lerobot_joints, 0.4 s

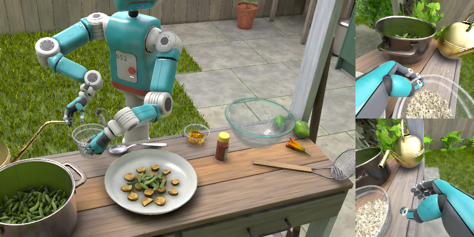R joints 81 28 -107 120 -164 90 6, 373 -23 120, 62 54 -56, 52 -82 -22, 32, tips 10 10 82, 14 52 83, 3 52 83, -8 52 80, -19 53 72. L joints 40 12 -7 75 48 -69 39, 461 80 116, 0 -82 -58, -95 -17 25, 0, tips 10 -26 81, 14 -32 83, 3 -32 81, -9 -31 80, -17 -30 72. Torso joints 462. Camera 1240 726 919, -76 -33 -57, -43 90 6
{"right_j1.pos": 80.8, "right_j2.pos": 27.9, "right_j3.pos": -107.2, "right_j4.pos": 119.8, "right_j5.pos": -164.2, "right_j6.pos": 90.3, "right_j7.pos": 5.8, "right_grip.pos": 50, "right_thumb_x.pos": 9.9, "right_thumb_y.pos": 10.3, "right_thumb_z.pos": 82.0, "right_index_x.pos": 13.9, "right_index_y.pos": 52.0, "right_index_z.pos": 82.8, "right_middle_x.pos": 2.6, "right_middle_y.pos": 51.9, "right_middle_z.pos": 82.6, "right_ring_x.pos": -8.2, "right_ring_y.pos": 52.4, "right_ring_z.pos": 80.4, "right_little_x.pos": -18.5, "right_little_y.pos": 53.4, "right_little_z.pos": 72.4, "left_j1.pos": 40.2, "left_j2.pos": 12.3, "left_j3.pos": -7.2, "left_j4.pos": 74.6, "left_j5.pos": 48.2, "left_j6.pos": -69.4, "left_j7.pos": 39.0, "left_grip.pos": 0, "left_thumb_x.pos": 10.3, "left_thumb_y.pos": -25.9, "left_thumb_z.pos": 81.3, "left_index_x.pos": 14.3, "left_index_y.pos": -32.5, "left_index_z.pos": 82.7, "left_middle_x.pos": 3.1, "left_middle_y.pos": -31.6, "left_middle_z.pos": 81.1, "left_ring_x.pos": -9.0, "left_ring_y.pos": -30.6, "left_ring_z.pos": 80.4, "left_little_x.pos": -17.3, "left_little_y.pos": -30.0, "left_little_z.pos": 72.1, "t1.pos": 461.8}

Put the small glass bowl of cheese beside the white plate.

{"right_j1.pos": 81.9, "right_j2.pos": 27.1, "right_j3.pos": -109.2, "right_j4.pos": 119.3, "right_j5.pos": -164.4, "right_j6.pos": 90.2, "right_j7.pos": 7.5, "right_grip.pos": 50, "right_thumb_x.pos": 10.0, "right_thumb_y.pos": 10.1, "right_thumb_z.pos": 82.0, "right_index_x.pos": 13.8, "right_index_y.pos": 52.2, "right_index_z.pos": 82.8, "right_middle_x.pos": 2.6, "right_middle_y.pos": 51.4, "right_middle_z.pos": 81.8, "right_ring_x.pos": -8.2, "right_ring_y.pos": 52.2, "right_ring_z.pos": 80.4, "right_little_x.pos": -18.6, "right_little_y.pos": 53.5, "right_little_z.pos": 72.0, "left_j1.pos": 39.2, "left_j2.pos": 13.0, "left_j3.pos": -10.9, "left_j4.pos": 66.9, "left_j5.pos": 52.5, "left_j6.pos": -61.6, "left_j7.pos": 33.7, "left_grip.pos": 0, "left_thumb_x.pos": 16.4, "left_thumb_y.pos": -60.9, "left_thumb_z.pos": 52.3, "left_index_x.pos": 10.3, "left_index_y.pos": -8.4, "left_index_z.pos": 66.7, "left_middle_x.pos": 3.4, "left_middle_y.pos": -22.2, "left_middle_z.pos": 74.5, "left_ring_x.pos": -5.0, "left_ring_y.pos": -19.7, "left_ring_z.pos": 73.4, "left_little_x.pos": -17.2, "left_little_y.pos": -30.0, "left_little_z.pos": 72.1, "t1.pos": 461.6}
